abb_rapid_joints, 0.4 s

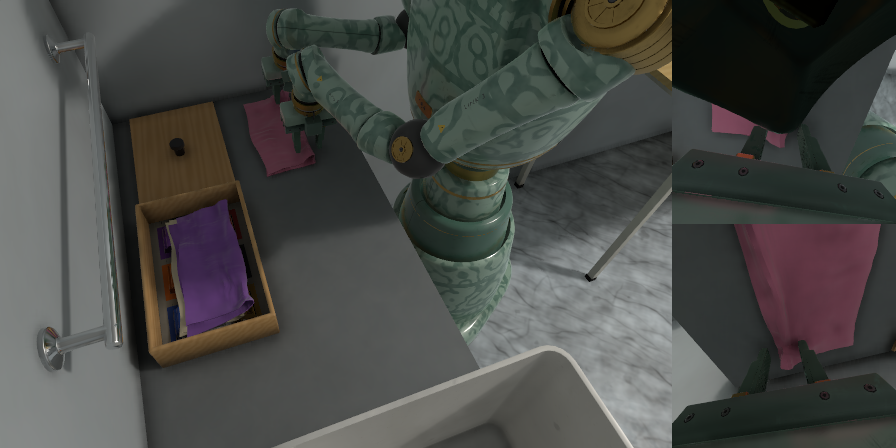R joints -4 5 6 116 39 -128 -49, 323 -338 33, 4 -22 -97, 100 -3 4, 39. L joints 41 -15 -76 68 61 -103 15, 328 -163 32, 3 -10 -99, -100 4 -4, 39. Torso joints 338. Base. Camera 540 583 782, -21 -55 -81, -94 35 -1
T_ROB_R: MoveAbsJ [-4.4,4.8,6.2,116.2,38.8,-128.0,-48.7], vmax, fine, tool0;
T_ROB_R: g_MoveTo 39.3;
T_ROB_L: MoveAbsJ [41.1,-14.9,-76.2,68.4,61.3,-102.6,14.8], vmax, fine, tool0;
T_ROB_L: g_MoveTo 39.3;
Set_torso [338.1];
Set_base [0.0,0.0,0.0];

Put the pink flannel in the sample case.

T_ROB_R: MoveAbsJ [-5.0,6.4,5.0,113.9,37.6,-123.6,-49.2], vmax, fine, tool0;
T_ROB_L: MoveAbsJ [42.8,-15.6,-79.5,64.7,62.3,-98.9,14.3], vmax, fine, tool0;
Set_base [0.1,0.0,0.0];
